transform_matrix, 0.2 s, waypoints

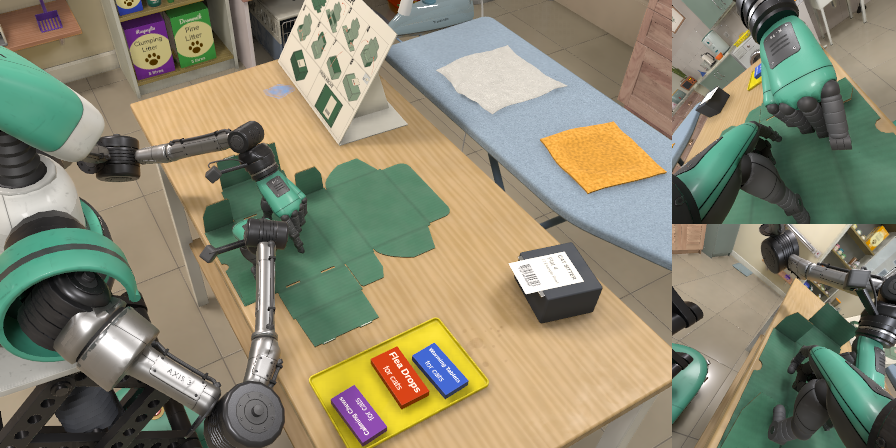R 368 -15 18, 1 7 -100, 8 99 7, 31, tips 15 15 107, 16 79 107, 6 44 75, -10 40 66, -22 39 59. L 462 27 12, 1 -3 -100, -26 96 -3, 74, tips 15 16 121, 15 -103 124, 6 -43 75, -10 -40 66, -22 -39 60. Base. Camera 131 -896 1026, 31 63 -71, 88 -47 -3
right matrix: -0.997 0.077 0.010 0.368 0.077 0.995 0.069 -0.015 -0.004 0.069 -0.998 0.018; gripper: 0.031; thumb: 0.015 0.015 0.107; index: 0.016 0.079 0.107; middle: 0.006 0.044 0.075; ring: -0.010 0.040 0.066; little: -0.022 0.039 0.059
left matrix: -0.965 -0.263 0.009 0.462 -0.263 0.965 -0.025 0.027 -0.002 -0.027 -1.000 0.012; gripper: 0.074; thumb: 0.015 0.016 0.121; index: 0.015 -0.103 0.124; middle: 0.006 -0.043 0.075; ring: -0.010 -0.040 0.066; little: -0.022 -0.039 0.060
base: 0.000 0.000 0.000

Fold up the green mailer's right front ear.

right matrix: -0.996 0.087 0.007 0.369 0.087 0.994 0.070 -0.013 -0.001 0.070 -0.998 0.006; thumb: 0.015 0.013 0.106; middle: 0.006 0.044 0.074; ring: -0.010 0.041 0.065; little: -0.021 0.039 0.059
left matrix: -0.965 -0.261 -0.008 0.461 -0.261 0.965 0.003 0.031 0.007 0.005 -1.000 -0.002; gripper: 0.058; thumb: 0.016 0.017 0.120; index: 0.016 -0.092 0.127; middle: 0.006 -0.044 0.074; ring: -0.010 -0.040 0.065; little: -0.021 -0.039 0.060
